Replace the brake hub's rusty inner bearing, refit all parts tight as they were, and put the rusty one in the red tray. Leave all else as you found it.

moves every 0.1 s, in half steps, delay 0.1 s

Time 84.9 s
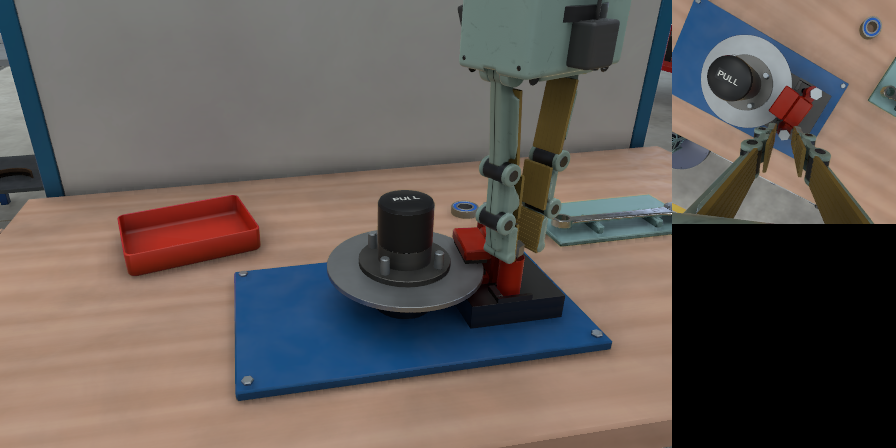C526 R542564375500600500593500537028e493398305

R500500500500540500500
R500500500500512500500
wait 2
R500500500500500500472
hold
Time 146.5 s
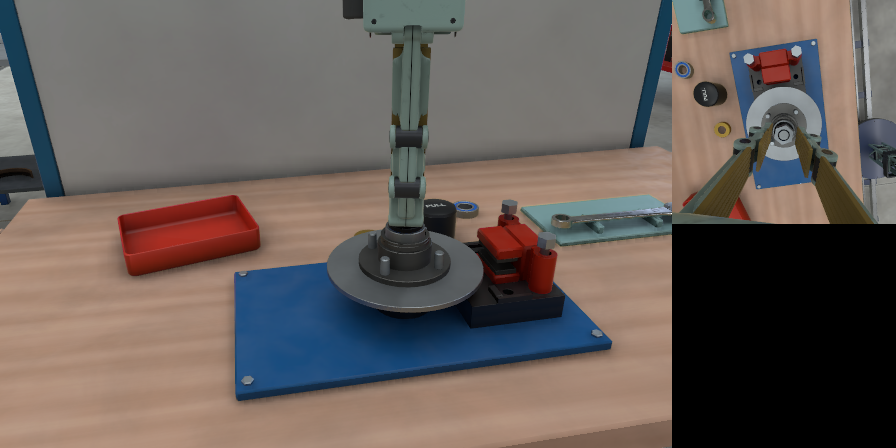C526 R515555381500600500473500404042e476389305

R500500500499582501500
R500500500499582501500
R500500500500582500500
R500500500500582500500
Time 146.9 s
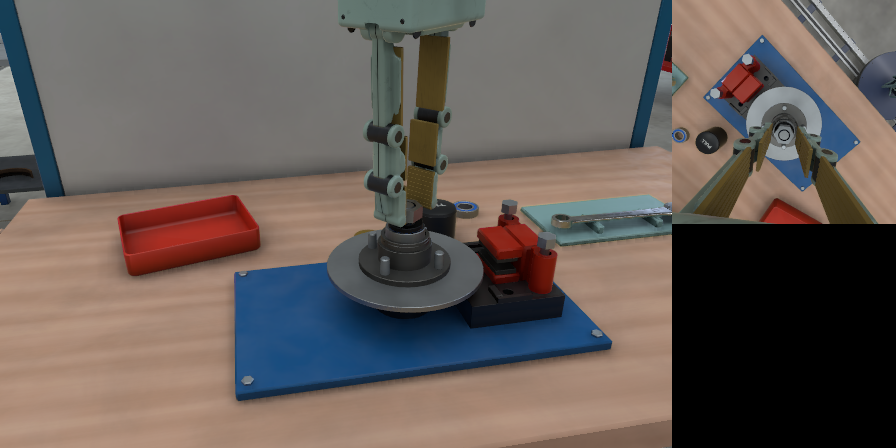C526 R515555381500600500422500438042e476389305

R500500500500582500500
R500502500500582500500
R499498499500582500500
R500498500500582500500
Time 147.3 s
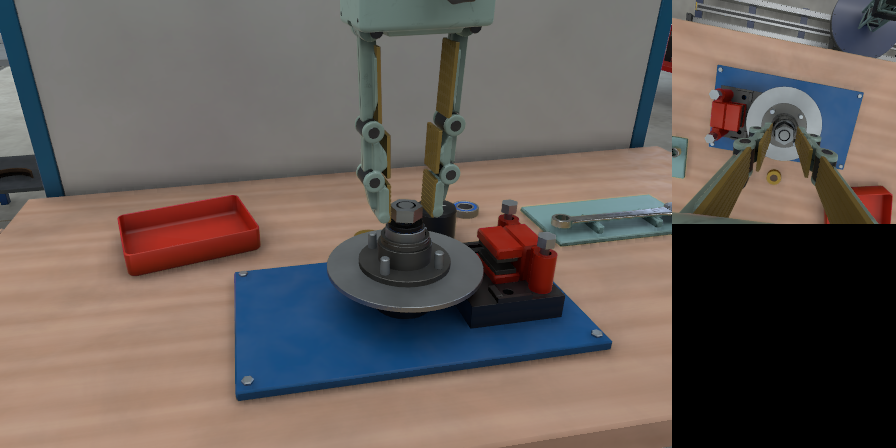C526 R515555381500600500400500495042e476389305

R501500501500582500500
R500502500500582500500
R500500500500582500500
R500500500500582500500
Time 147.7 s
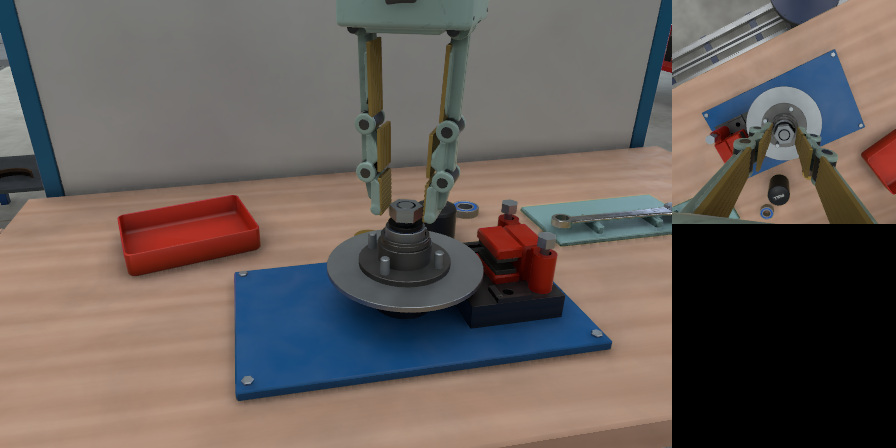C526 R515555381500600500416500554042e476389305

R500500500500582500500
R500500500500582500500
R500500500500582500500
R500500500500582500500
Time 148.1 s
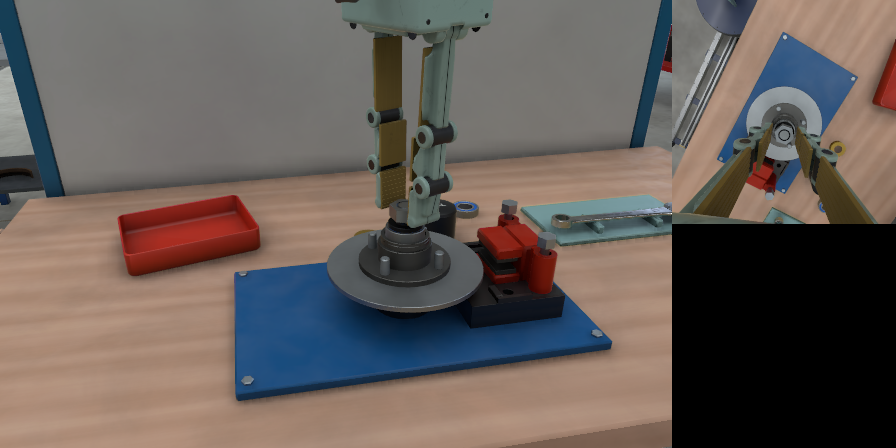C526 R515555381500600500463500593042e475389305

R500500500500582500500
R500500500500582500500
R500500500500582500500
R500500500500582500500
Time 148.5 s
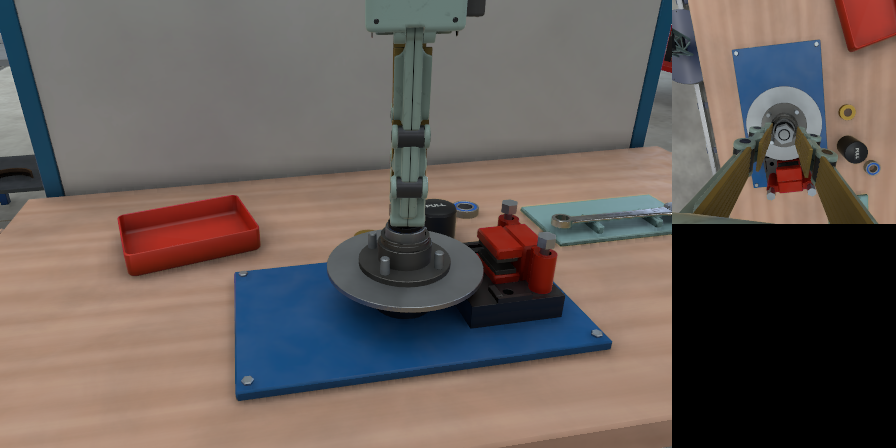C526 R515555381500600500524500597042e475389305

R500500500501582501500
R500500500501582501500
R500500500500582500500
R499500501500582500500
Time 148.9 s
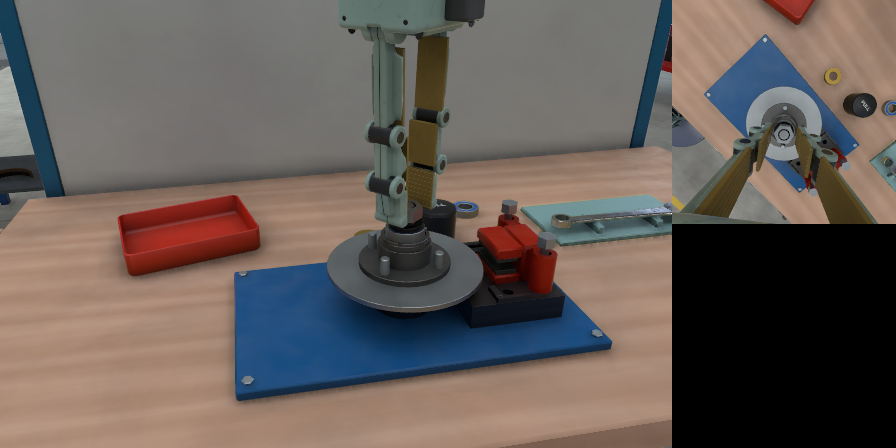C526 R515555381500600500576500565042e476389305

R500500500500566500500
R500500500500532500500
R500500500500508500500
hold
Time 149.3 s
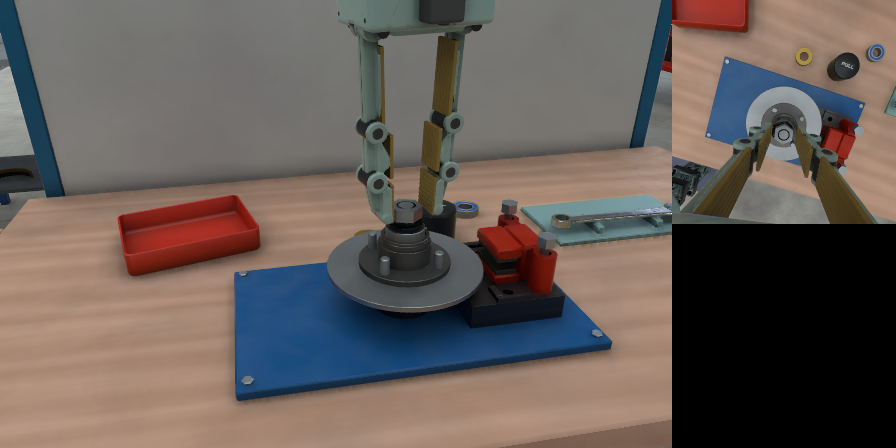C526 R515555381500600500595500532042e476389305

hold
R500500500500498500460
R500500500500500500460
R500500500500500500460
hold
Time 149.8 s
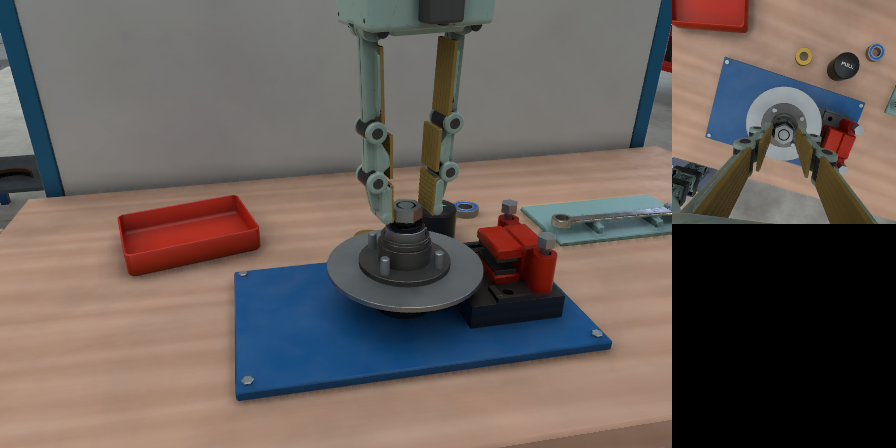C526 R515555381500600500595500532036e476389305

R500500500500500500470
hold
hold
hold
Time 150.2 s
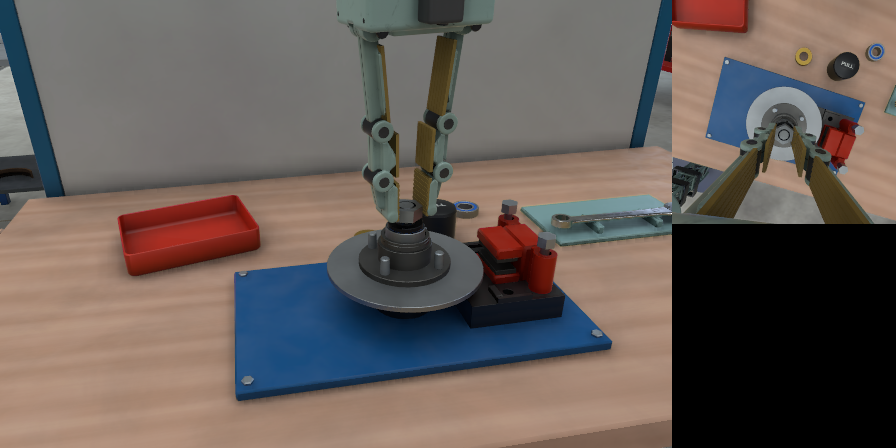C526 R515555381500600500595500532028e476389305

R500500500500484500500
R500500500500452500500
R500500500500428500500
R500500500500420500500
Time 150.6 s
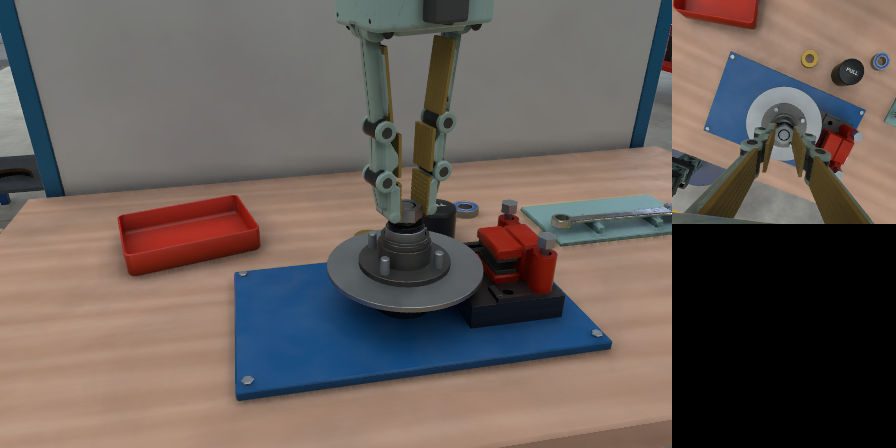C526 R515555381500600500584500554028e476389305

R500498500500418500500
R500498500500418500500
R500498500500418500500
R500498500500420500500
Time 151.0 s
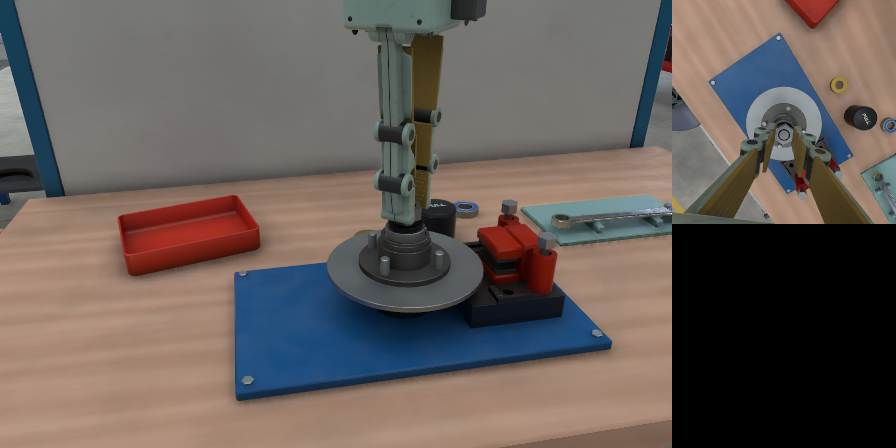C526 R515555381500600500538500592028e476389305

R500498500500420500500
R500498500500418500500
R500498500500418500500
R500498500500418500500
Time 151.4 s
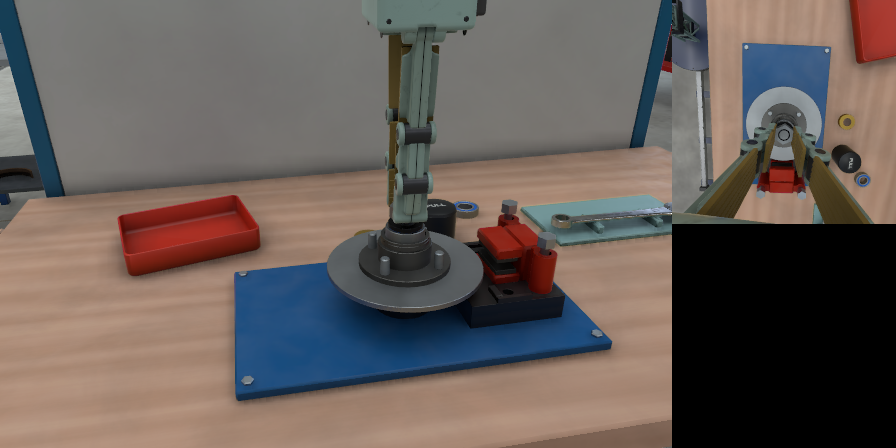C526 R515555381500600500478500598028e476389305

R500498500500418500500
R500498500500420500500
R500498500500420500500
R500498500500418500500
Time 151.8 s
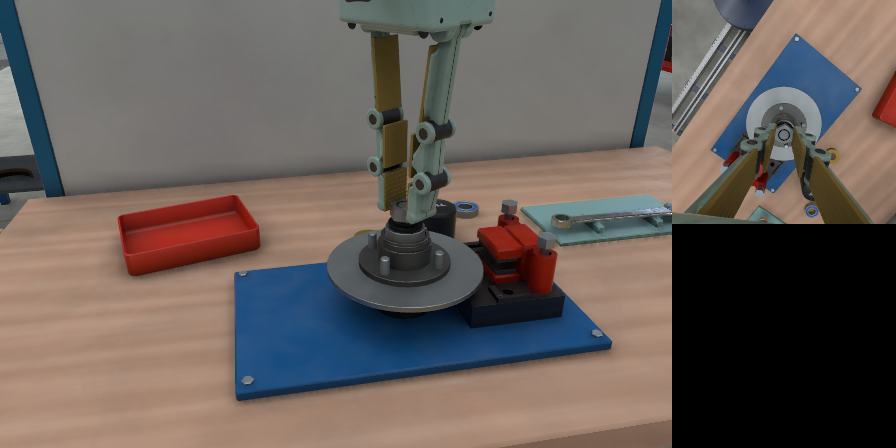C526 R515555381500600500426500567028e476389305

R500498500500418500500
R500496500500418500500
R500496500500418500500
R500496500501420499500
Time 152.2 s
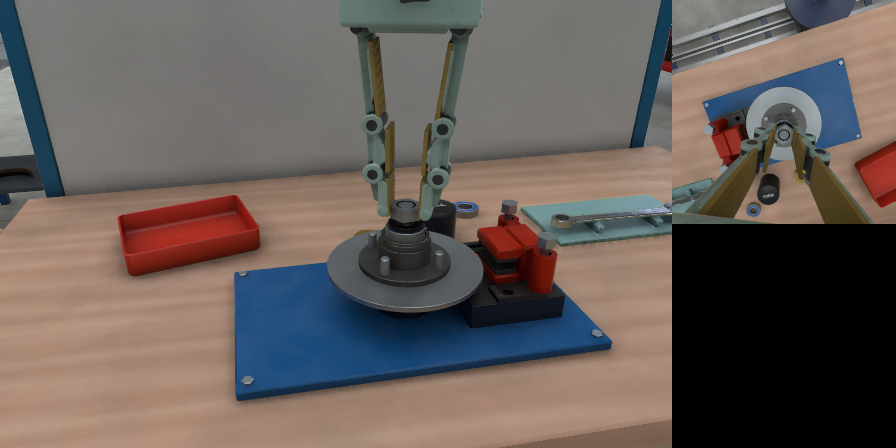C526 R515555381500600500401500512028e476389305

R500496500500420500500
R500496500500418500500
R501496499501418499500
R501496499500418500500
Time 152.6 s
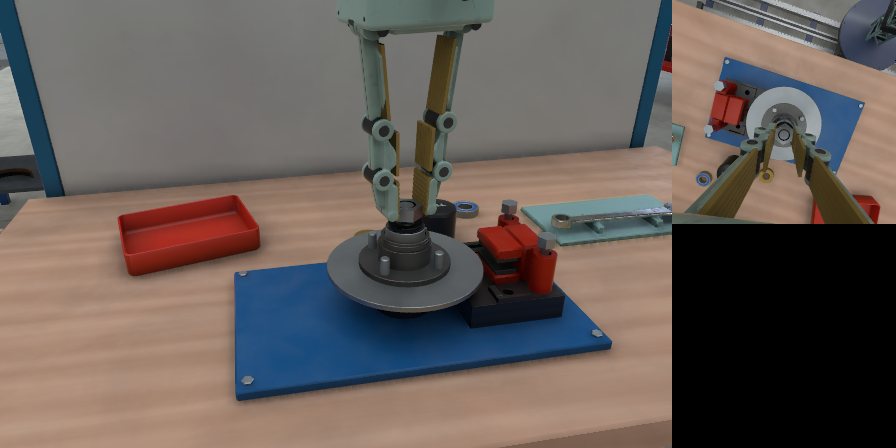C526 R515555381500600500412500453028e475389305

R501496499500420500500
R500496500500418500500
R500496500500418500500
R501496499500420500500
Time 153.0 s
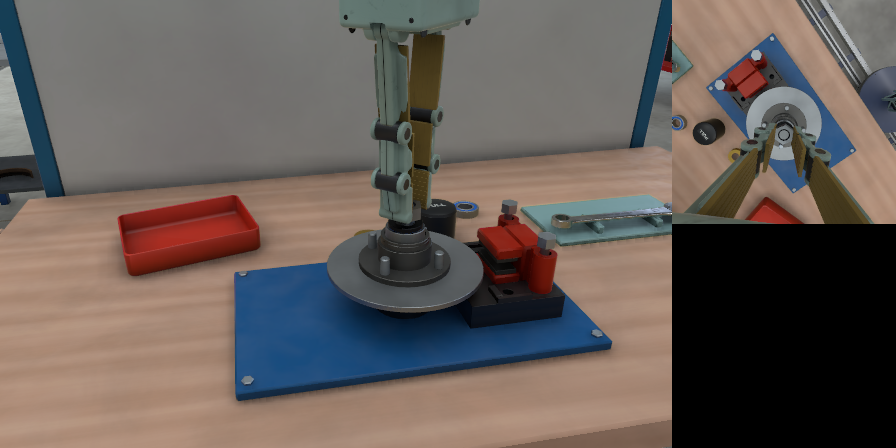C526 R515555381500600500455500411028e475389305

R501496499500420500500
R501494499500418500500
R500494500500418500500
R500494500500418500500
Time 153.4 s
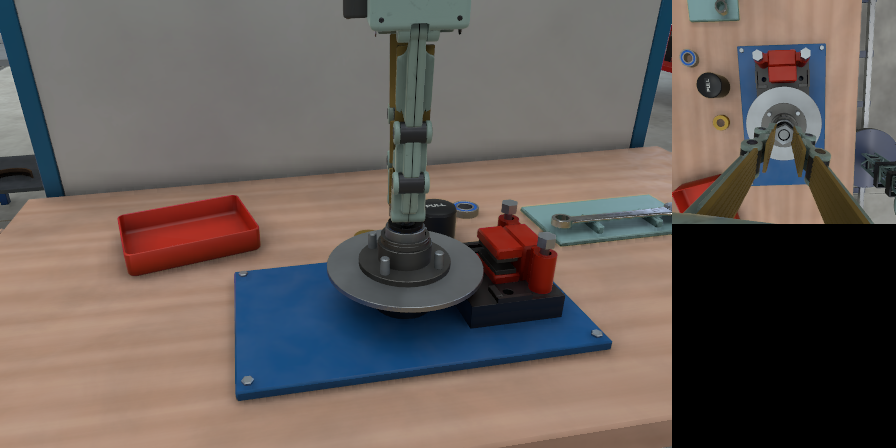C526 R515555381500600500514500401028e475389305

R501494499500418500500
R501494499500420500500
R500494500500440500500
R500494500500472500500
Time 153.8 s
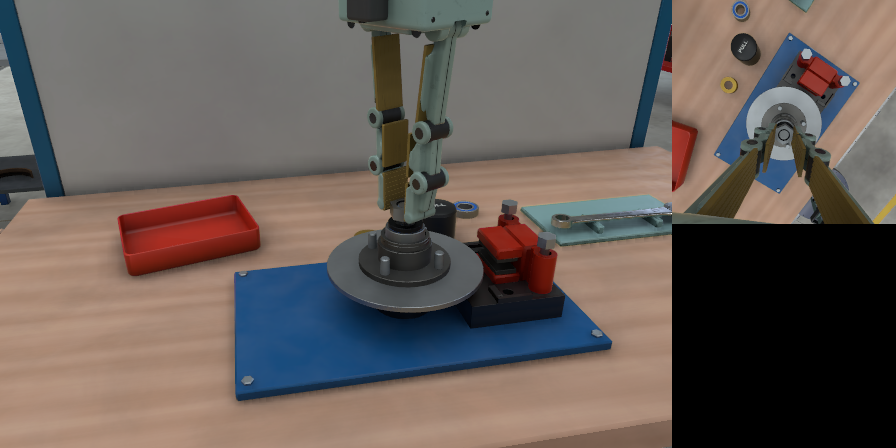C526 R515555381500600500567500426028e475389305

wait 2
R500496500
R500498500
hold
R500500500500500500514
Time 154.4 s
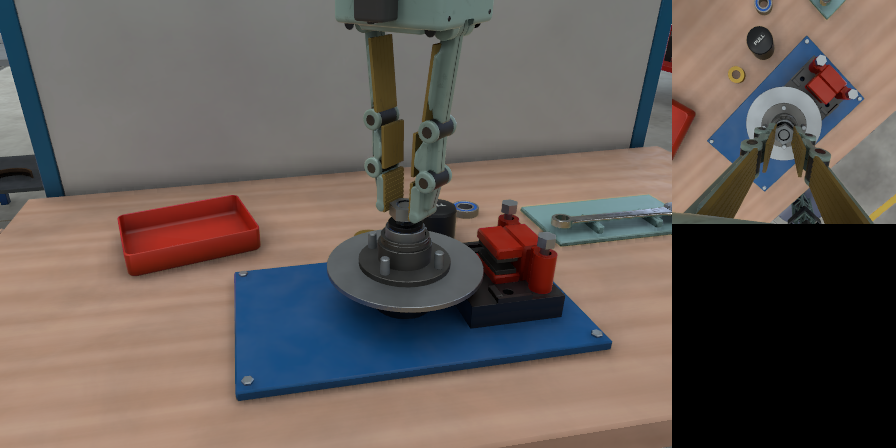C526 R515555381500600500572500431028e475389305

hold
hold
hold
hold
R500502500
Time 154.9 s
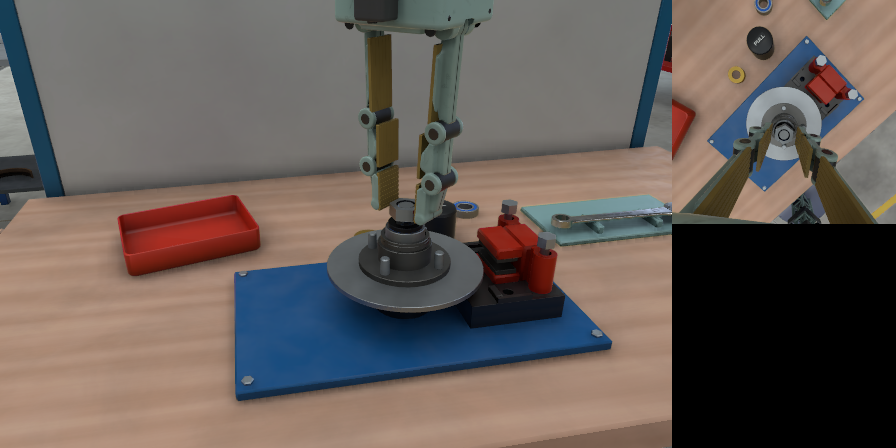C526 R515555381500600500572500431042e475389305

R500502500500506500500
R500500500500534500500
R500500500500564500500
R500500500500578500500
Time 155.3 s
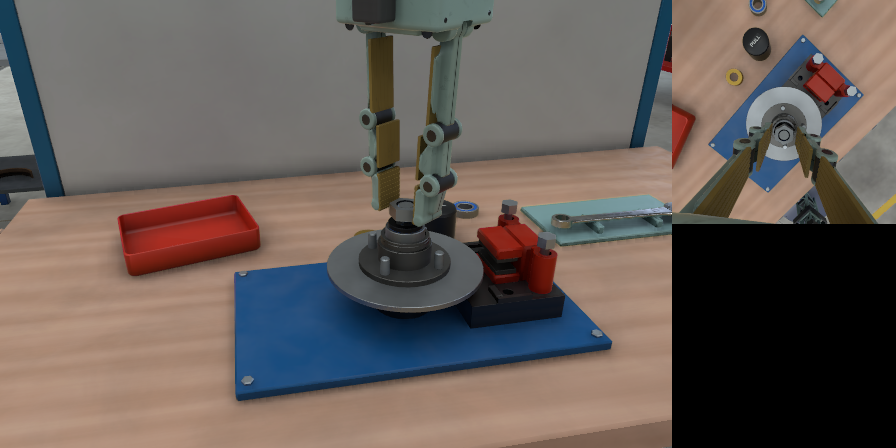C526 R515555381500600500559500419043e475389305

R500500500500580500500
R500500500500580500500
R500500500500580500500
R500500500500580500500
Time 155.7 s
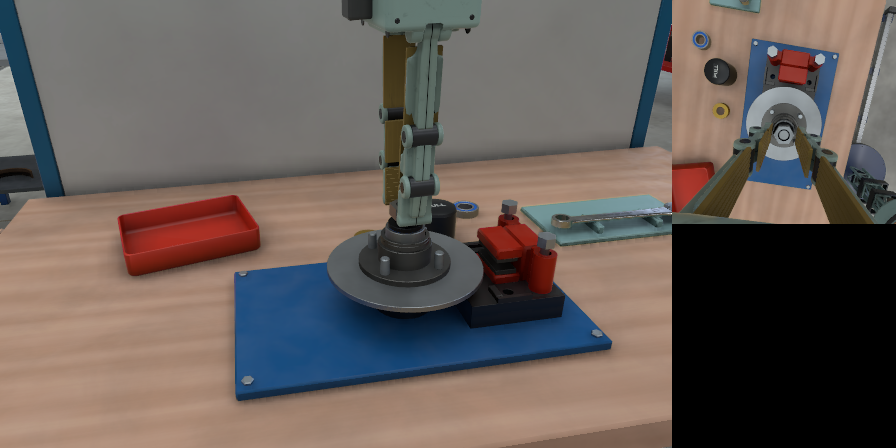C526 R515555381500600500503500400042e475389305

R500500500500580500500
R500500500500580500500
R500500500500580500500
R500498500500580500500
